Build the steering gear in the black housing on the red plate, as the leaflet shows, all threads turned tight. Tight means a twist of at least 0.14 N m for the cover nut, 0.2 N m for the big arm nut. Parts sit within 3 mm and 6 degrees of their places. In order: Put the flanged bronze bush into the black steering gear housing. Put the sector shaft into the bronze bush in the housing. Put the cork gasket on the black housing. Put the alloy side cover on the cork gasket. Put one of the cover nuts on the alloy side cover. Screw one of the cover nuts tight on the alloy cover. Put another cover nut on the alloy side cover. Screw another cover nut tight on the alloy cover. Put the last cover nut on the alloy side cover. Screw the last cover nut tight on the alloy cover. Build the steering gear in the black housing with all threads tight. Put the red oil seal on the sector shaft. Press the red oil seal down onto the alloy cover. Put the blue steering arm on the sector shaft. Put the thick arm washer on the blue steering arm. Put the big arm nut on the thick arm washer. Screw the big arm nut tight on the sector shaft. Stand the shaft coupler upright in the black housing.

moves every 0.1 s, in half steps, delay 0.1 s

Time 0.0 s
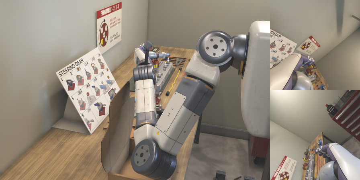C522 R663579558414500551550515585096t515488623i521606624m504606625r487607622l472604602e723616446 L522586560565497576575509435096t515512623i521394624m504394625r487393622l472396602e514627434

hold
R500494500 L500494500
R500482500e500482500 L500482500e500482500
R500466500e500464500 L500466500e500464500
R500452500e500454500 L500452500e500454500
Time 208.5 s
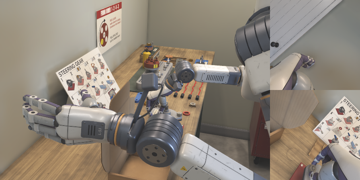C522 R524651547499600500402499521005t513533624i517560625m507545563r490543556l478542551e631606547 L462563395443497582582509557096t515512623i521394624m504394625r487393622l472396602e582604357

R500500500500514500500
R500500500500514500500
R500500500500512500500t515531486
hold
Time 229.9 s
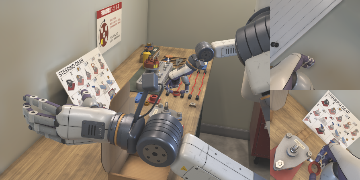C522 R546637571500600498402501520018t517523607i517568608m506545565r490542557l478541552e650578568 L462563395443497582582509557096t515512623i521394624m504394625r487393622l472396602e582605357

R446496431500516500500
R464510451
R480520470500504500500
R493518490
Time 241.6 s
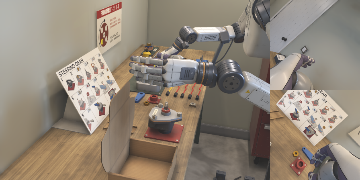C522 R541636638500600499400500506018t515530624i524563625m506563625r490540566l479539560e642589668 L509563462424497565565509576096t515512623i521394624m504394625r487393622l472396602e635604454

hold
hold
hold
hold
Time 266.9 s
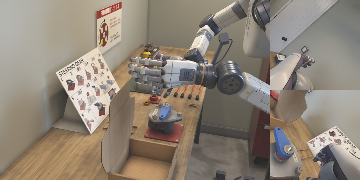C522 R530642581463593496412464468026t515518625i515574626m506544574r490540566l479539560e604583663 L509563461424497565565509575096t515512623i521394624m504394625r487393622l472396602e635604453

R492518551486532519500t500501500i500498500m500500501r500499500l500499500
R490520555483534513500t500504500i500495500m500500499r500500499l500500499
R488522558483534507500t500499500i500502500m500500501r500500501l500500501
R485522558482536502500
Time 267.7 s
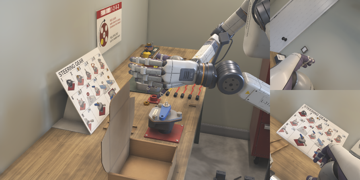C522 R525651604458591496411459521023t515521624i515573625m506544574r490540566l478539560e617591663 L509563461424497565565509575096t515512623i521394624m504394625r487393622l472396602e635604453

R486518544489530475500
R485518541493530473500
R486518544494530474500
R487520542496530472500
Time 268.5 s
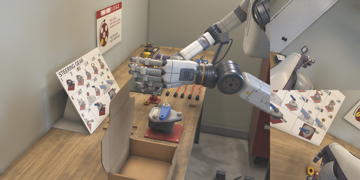C522 R521660622493600499420495560023t515521624i515573625m506544574r490540566l478539560e606589659 L509563461424497565565509575096t515512623i521394624m504394625r487393622l472396602e635604453

R489538532502514484500
R495530521
R499514509
hold
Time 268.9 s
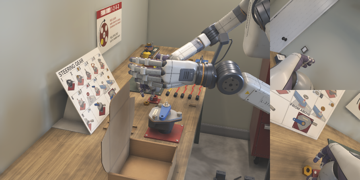C522 R520666626500600500424500564023t515521624i515573625m506544574r490540566l478539560e603590656 L509563461424497565565509575096t515512623i521394624m504394625r487393622l472396602e635604453

hold
hold
R499518502501502498500
R497536500
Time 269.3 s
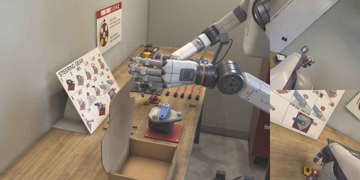C522 R520667627500600501424500565023t515521624i515573625m506544574r490540566l478539560e603591656 L509563461424497565565509575096t515512623i521394624m504394625r487393622l472396602e635604453

R498542499
R498534499
R500520500
hold
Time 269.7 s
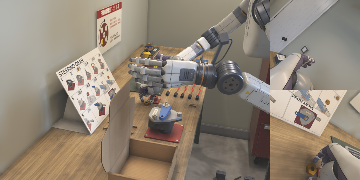C522 R519674626501600501424500565023t515521624i515573625m506544574r490540566l478539560e603594653 L509563461424497565565509575096t515512623i521394624m504394625r487393622l472396602e635604453

hold
Rt500505500i500496500
hold
hold
Rt500504500i500496500
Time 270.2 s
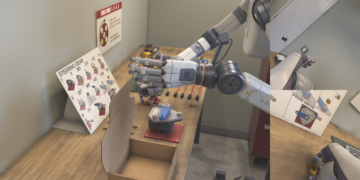C522 R519674626500600501424500565017t515525624i516570625m506544574r490540566l478539560e603594653 L509563461424497565565509575096t515512623i521394624m504394625r487393622l472396602e635604453

Ri500496500
Rt500503500
Rt500504500i500496500
Rt500503499i500497499
Rt501509498i501491498m500500498r500500498l501500498
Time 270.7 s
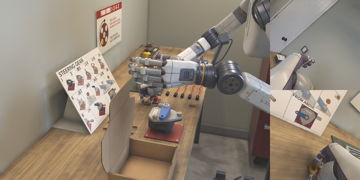C522 R519674626500600501424500565013t515528624i516567626m506544574r490540566l478539560e603594653 L509563461424497565565509575096t515512623i521394624m504394625r487393622l472396602e635604453

Rt501515495i502485495m500500497r500500497
Rt501516495i502484495m500500497l501500497
Rt501516495i502484495m500500497r500500497
Rm500500497r500500497l501500497
Rm500500497r500500497
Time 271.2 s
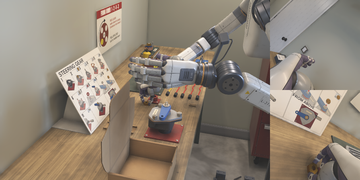C522 R519674626500600501424500565011t515529624i516565625m506544570r490540562l479539557e603594653 L509563461424497565565509575096t515512623i521394624m504394625r487393622l472396602e635604453

Rm500500497r500500497l500500498
Rm500500497r500500497l500500498
R500488500
R501470498m500500497r500501498l500501498e498484516
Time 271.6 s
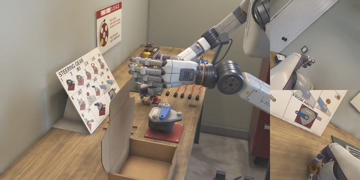C522 R519674626500600501424500565011t515529624i516566625m506544567r491540559l479539554e603593653 L509563461424497565565509575096t515512623i521394624m504394625r487393622l472396602e635604453

R501446496498494499500
R504430488498484499500
R505422479500474500500m500501498r499501499l500501499
R507428470500468500500
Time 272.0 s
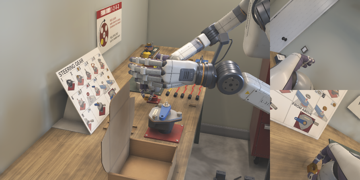C522 R520662625501600500419500559011t515529624i515565625m506544564r491541557l479540552e604588659 L509563461424497565565509575096t515512623i521394624m504394625r487393622l472396602e635604453

R508438461500464500500
R510444455498460499500r500501499l500501499e500470524
R512450449498460499500e496470522
R513456445500460500500e494474515
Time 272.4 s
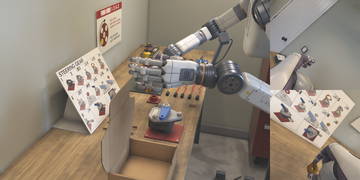C522 R522649617501600501407500536011t515529624i515565625m506545563r490542556l478542551e604582664 L509563461424497565565509575096t515512623i521394624m504394625r487393622l472396602e635604453

R514460443500460500500
R515464439498460499500
R514468436498460499500
R514470436500460500500
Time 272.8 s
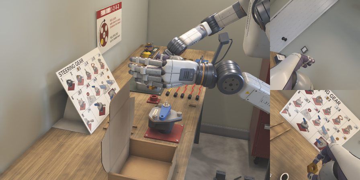C522 R525641605501600501400501509011t515529624i515565625m506545563r490542556l478542551e602578665 L509563461424497565565509575096t515512623i521394624m504394625r487393622l472396602e635604453

R515474435500460500500
R515478435498460499500
R515480432498460499500e473486493
R516482433498462499500e470486490
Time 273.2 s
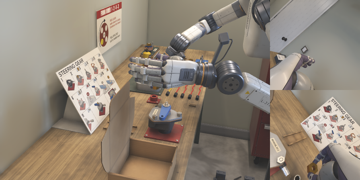C522 R528636591501600501402501480011t515529624i515565625m506545563r490542556l478542551e598576664 L509563461424497565565509575096t515512623i521394624m504394625r487393622l472396602e635604453

R515484432500462500500e468488487
R516486430500460500500e467490484
R516490430498460499500e465492480
R516492430498460499500e465492477
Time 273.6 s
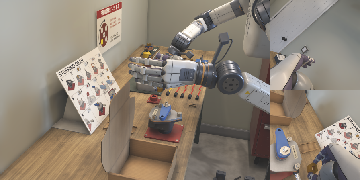C522 R532633577500600501411501454011t515529624i515565625m506545563r490542556l478542551e591574661 L509563461424497565565509575096t515512623i521394624m504394625r487393622l472396602e635604453

R518496427500464500500e462496470
R519500422500470500500e461504462
R516508430498480499500e468512462
R508516454498490499500
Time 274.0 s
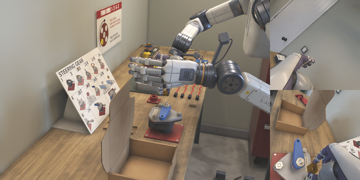C522 R536633562501600501425501434011t515529624i515565625m506545563r490542556l478542551e583575654 L509563461424497565565509575096t515512623i521394624m504394625r487393622l472396602e635604453

R505518479499496502500
R504512495
hold
hold
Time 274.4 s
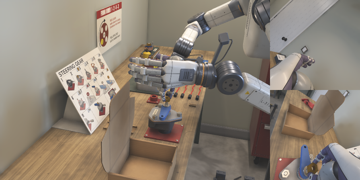C522 R536636558500600500427500432011t515529624i515565625m506545563r490542556l478542551e583577652 L509563461424497565565509575096t515512623i521394624m504394625r487393622l472396602e635604453

hold
R498508499
R500516500t501517495i503483494r500501500
R500520500
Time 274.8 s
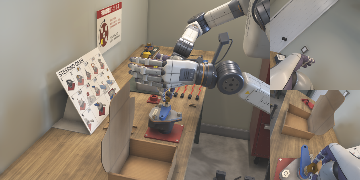C522 R536637558500600500426500432011t515529624i515565625m506545563r490542556l478542551e583578651 L509563460424497565565509575096t515512623i521394624m504394625r487393622l472396602e635604453

R500518500500504500500
R500512500500518500500
R500504500500538500500
R500500500500562500500
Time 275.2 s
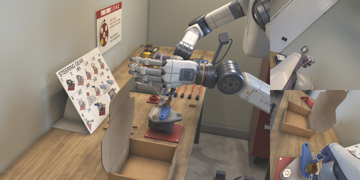C522 R536640558500600500421500438011t514529624i517565625m506545563r490543556l478542551e586582649 L509563461424497565565509575096t515512623i521394624m504394625r487393622l472396602e635604453

R500500500500582500500e517560453
R500502500500590500500
R500502500502594501500
R500500500502594501500t504518495i501483495e503554414
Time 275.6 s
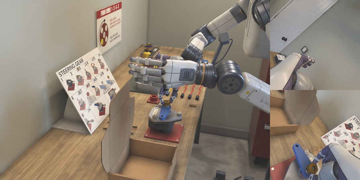C522 R536640558501600499401501490011t514529624i517565625m506545563r490543556l478542551e589595638 L509563461424497565565509575096t515512623i521394624m504394625r487393622l472396602e635604453

R500500500502590501500
R500500500503574500500
R500502500503556500500
R500502500501530498500
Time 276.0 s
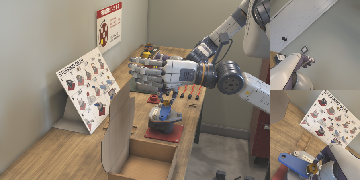C522 R536640558500600500411500546011t515529624i515565625m506545563r490543556l478542551e590602622 L509563460424497565565509575096t515512623i521394624m504394625r487393622l472396602e635604453

R500500500500512500500
hold
hold
hold
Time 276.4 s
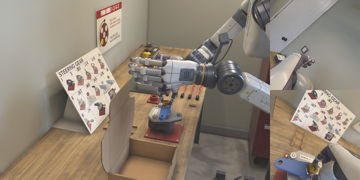C522 R536640558500600500416500554011t515529624i515565625m506545563r490543556l478542551e590603620 L509563461424497565565509575096t515512623i521394624m504394625r487393622l472396602e635604453

R499502502500496500500t501509498i501491498
R499502502500490500500t500499500i500499500e495492514
R499502502500470500500t500498500i500502500e494484533
R500502500500448500500t500496500i500504500
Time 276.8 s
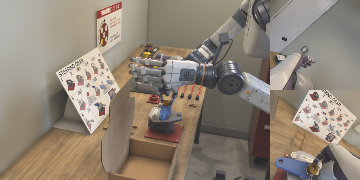C522 R536640558500600500411500546014t515527624i515566625m506545563r490543556l478542551e589601624 L509563460424497565565509575096t515512623i521394624m504394625r487393622l472396602e635604453

R500500500500422500500t500494500i500506500m500500502r500499502l500499501
R500500500500404500500t500494500i500505500m500499507r500497503l501497503e495450593
R502498501498394499500t500497500m500498508r500498506l500499504
R500498500498392499500m500499507l500499503
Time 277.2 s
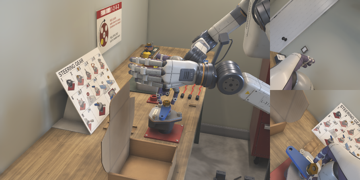C522 R536640558500600501401500485022t515521624i515572625m506544568r490540559l478540553e588592640 L509563461424497565565509575096t515512623i521394624m504394625r487393622l472396602e635604453

R500498500498390499500m500500505r500500503l500499506e479416574
R500500500498392499500m500500502r500500502
R500498500498404499500m500500502r500500502
R498498499497416498500r500500502l501500501
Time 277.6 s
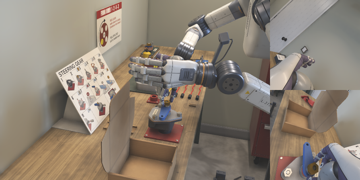C522 R537640558500600502437501423022t515521624i515573625m506543573r490540563l478539559e582575651 L509563461424497565565509575096t515512623i521394624m504394625r487393622l472396602e635605453

R497498500497422498500r500500502
R497498500497426500500r500500502
R496498499499428502500
R497498498500428500500
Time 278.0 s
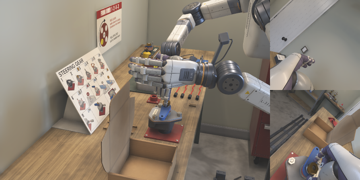C522 R536640558500600501484501401022t515521624i515573625m506543573r490540566l479539559e574563649 L509563461424497565565509575096t515512623i521394624m504394625r487393622l472396602e635605453

R498498499498416499500e488534459
R501500498498402499500
R504500498498394499500
R500498497500394500500t500505500i500496500
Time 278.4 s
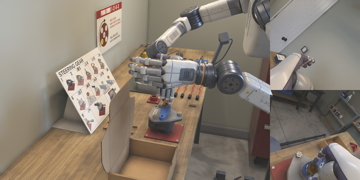C522 R536640558500600500547500412022t515521624i515573625m506543574r490540566l479539559e569569639 L509563461424497565565509575096t515512623i521394624m504394625r487393622l472396602e635604453

R500500497500406500500
R498498499500426500500i500496500e464490430
R499500502503456500500t500504500i500496500
R499500502502486501500t500504500i500496500
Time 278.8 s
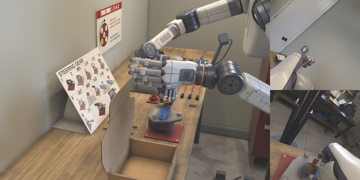C522 R536639557500600500585500447015t515526624i515569625m506543573r490540566l479539559e563567625 L509563460424497565565509576096t515512623i521394624m504394625r487393622l472396602e635604453

R502502501500524500500t500504500i500496500
R502500501500556500500t500499500i500499500
R500500503500582500500t501511497i501489497m500500499r500500499l500500499e533506573
R500500503500598500500t503523492i503479492m500500497r500500497l500500498
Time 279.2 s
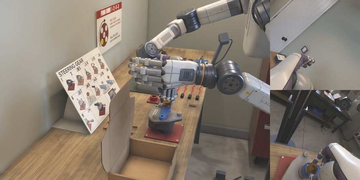C522 R536640557500600501564500423013t514527624i515567625m507543573r490540566l479539559e567569634 L509563461424497565565509575096t515512623i521394624m504394625r487393622l472396602e635604453

R500500500500602500500t504531488i505471488l501500497
R500500500500602500500m500500497r500500497e536484570
R500498500499596502500m500500497r500500497l501501497
R502498501499586502500m500500497r500500497e536506543
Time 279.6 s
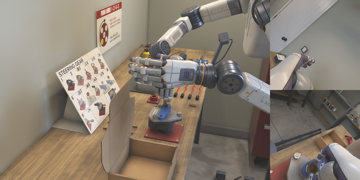C522 R536640558500600501498501400010t514529624i515566625m507543570r490540562l479539556e574566648 L509563461424497565565509575096t515512623i521394624m504394625r487393622l472396602e635604453

R502498497500580500500i505471488m500500497r500500497l500500498e554558527
R502498497500584500500m500500497r500500497l500500498e571592512
R501500498500590500500
R501500498500596500500t507529488m500500497r500501498l500501498
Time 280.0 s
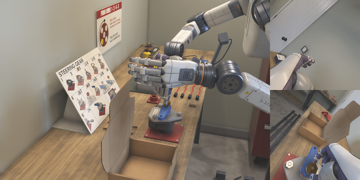C522 R536640558501600500443501418010t512530624i519565625m507543566r491540558l479540553e585580651 L509563461424497566565509575096t515512623i521394624m504394625r487393622l472396602e635604453

R501498498502604501500
R500498497502608501500
R500498497502610501500t510529489m500501499r499501499l500501499
R500498497502612501500e513570403
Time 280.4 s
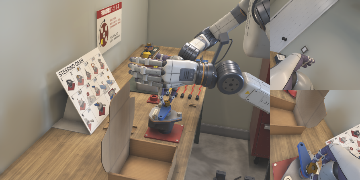C522 R536640558501600499403500477010t512530624i520565625m507543564r490541557l479541552e594597640 L509563461424497565565509575096t515512623i521394624m504394625r487393622l472396602e635604453

R500498497503610500500t509527490i500472488m500501499e496550400
R500498497503600500500t503513496i499488496
R501498496503582500500t498500500i499501500m500499501r501499501l500499501
R500498497503534500500t499498500i499503500m500499501e495508462
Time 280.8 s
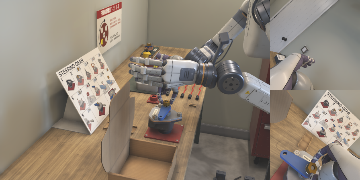C522 R536640558500600499410500544012t513528624i519566625m507544563r490541557l478541551e595606621 L509563461424497565565509575096t515512623i521394624m504394625r487393622l472396602e635604453

R500498497501478498500t500496499i501504500
R500500503501430498500t502493500i499506500m500500504r500500502l500500502
R502502504500404500500t503493500i497505500m500500506r499500504l501498503e494458597
R500502503500392500500t502496501i496502500m500500506r500499504l501499505
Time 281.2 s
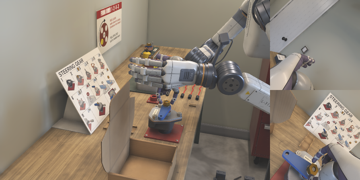C522 R536639557500600500400500509021t513522624i519572625m507543567r491540559l478540554e593601632 L509563460424497565565509575096t515512623i521394624m504394625r487393622l472396602e635604453

R500502500500390497500t502499500i497500500m500500506r500500505l500500503
R501500498500390497500t501501500r500500504l500500503e477420582
R501500498498390499500i499500500m500500503
R500500500498396499500r499500502l500500502
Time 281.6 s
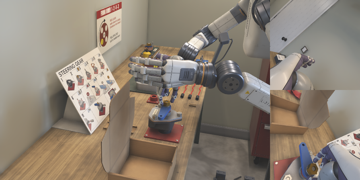C522 R537640557500600501422501437022t515521624i516572625m507543573r490540565l479539558e588586648 L509563460424497565565509575096t515512623i521394624m504394625r487393622l472396602e635604453

R499500502498406499500
R498500503498412499500r500500501
R497500500498416499500
R497500500498418499500
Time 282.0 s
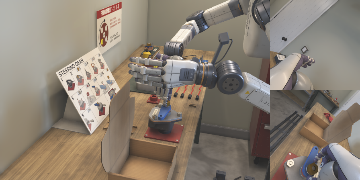C522 R536640558500600501475501403022t515521624i515572625m507543574r490540566l478539559e579571650 L509563461424497565565509575096t515512623i521394624m504394625r487393622l472396602e635604453

R498500499498414499500
R500500500498408499500
R501498498498402499500
R501500498498396499500
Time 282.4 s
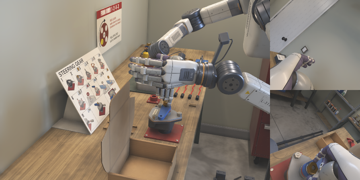C522 R536640558500600501537501407022t515521624i515572625m507543574r490540566l478539559e572571641 L509563461424497565565509575096t515512623i521394624m504394625r487393622l472396602e635604453

R500500497500394500500t500504500i500495500
R500500497500408500500e457486420
R500498500500430500500t500504500i500495500
R499500502500462500500t500503500i500495500
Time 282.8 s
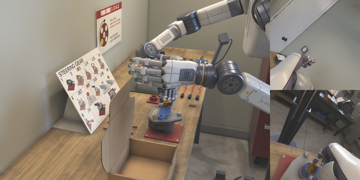C522 R536640557500600500585500447017t515524624i515569626m507543574r490540566l478539559e564569626 L509563460424497565565509576096t515512623i521394624m504394625r487393622l472396602e635605453

R500500503503496500500t501506499i501492498
R500502503503534500500t501514496i502484495m500500497r500500497l501500498
R500502503502566501500t501516495i502483494
R500502503500594500500t503519495i503481494m500500497r500500497l501501497e539508583
